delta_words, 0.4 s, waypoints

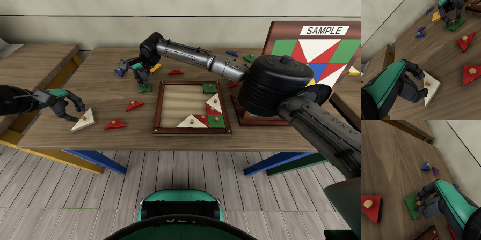R -168 377 451, 1 100 0, -72 1 69, 8, tips 15 34 125, 24 57 125, 7 58 125, -10 40 66, -21 39 59. L -376 353 261, 0 100 1, 7 1 -100, 29, tips 15 -25 124, 24 -68 125, 6 -68 125, -10 -40 66, -21 -39 59. Base. Head 0 44. Camera 404, 0 83 55, 100 0 0

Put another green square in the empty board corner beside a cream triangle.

R up 11 close 8t501508497i500496500m499497498r500501499l500500499 L right 0 open 1t500500500i500500500m500500500r500500500l500500500
